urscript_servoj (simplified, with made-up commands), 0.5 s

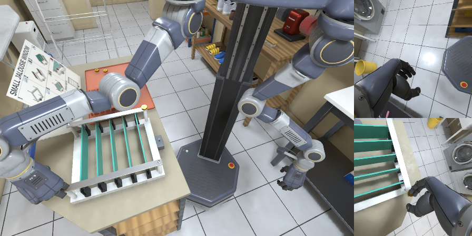R joints 22 69 6 26 3 -97 -101, 589 -434 1006, -11 -46 -88, 20 86 -47, 28, tips 15 25 124, 24 69 126, 7 68 125, -10 41 66, -21 39 60. L joints 87 -20 -9 85 10 -63 -83, 150 348 706, -42 0 -91, -91 0 42, 38, tips 15 -20 124, 21 -73 125, 4 -74 125, -12 -74 122, -28 -76 110. Torso joints 705. Base. Camera 650 -25 1547, -61 -21 -77, -34 94 1
right: servoj([0.3898, 1.2004, 0.1013, 0.4614, 0.0554, -1.6931, -1.7594])
right: rq_move(180)
right: set_thumb([0.015, 0.025, 0.124])
right: set_index([0.024, 0.069, 0.126])
right: set_middle([0.007, 0.068, 0.125])
right: set_ring([-0.010, 0.041, 0.066])
right: set_little([-0.021, 0.039, 0.060])
left: servoj([1.5144, -0.3443, -0.1584, 1.4788, 0.1722, -1.1028, -1.4406])
left: rq_move(154)
left: set_thumb([0.015, -0.020, 0.124])
left: set_index([0.021, -0.073, 0.125])
left: set_middle([0.004, -0.074, 0.125])
left: set_ring([-0.012, -0.074, 0.122])
left: set_little([-0.028, -0.076, 0.110])
set_torso([0.705])
set_base([0.000, 0.000, 0.0000])

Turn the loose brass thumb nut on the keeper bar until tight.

right: servoj([0.3943, 1.1935, 0.1028, 0.4285, 0.0608, -1.6493, -1.7573])
right: rq_move(181)
right: set_thumb([0.015, 0.026, 0.124])
right: set_middle([0.007, 0.069, 0.125])
right: set_little([-0.022, 0.039, 0.059])
left: servoj([1.5138, -0.3457, -0.1614, 1.4799, 0.1695, -1.1013, -1.4364])
left: rq_move(153)
left: set_index([0.021, -0.074, 0.126])
set_base([0.000, 0.000, 0.0001])
